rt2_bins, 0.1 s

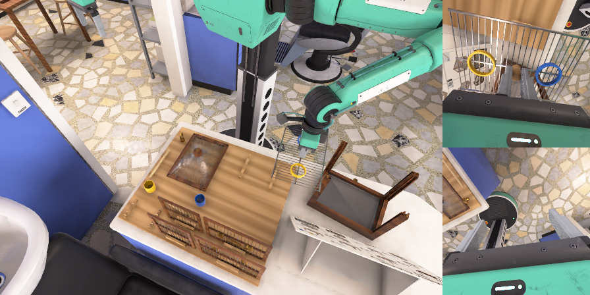R 475 -348 468, 0 0 -100, 0 -100 0, 110. L 331 480 274, -1 1 -100, -94 -35 0, 15. Base. Camera 840 585 930, -44 -39 -81, -65 76 -2

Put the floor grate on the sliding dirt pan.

0 128 128 128 128 128 128 0 124 138 129 127 128 143 253 128 128 128
